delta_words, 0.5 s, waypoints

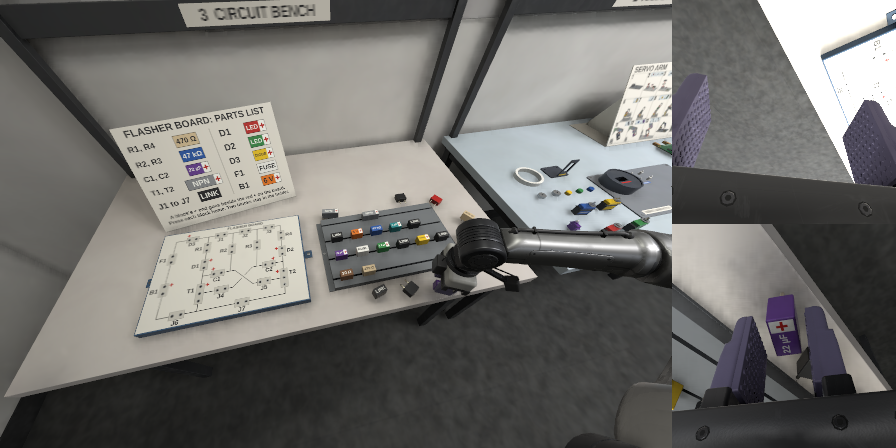R 266 523 227, 0 100 0, -26 0 -97, 30. L -564 286 65, 0 100 0, 43 0 90, 94. Base. Head -25 52. Camera 551, 0 79 62, 100 0 0

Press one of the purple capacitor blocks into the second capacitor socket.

R down 10 tipaway 0 close 30 L right 0 B500500500
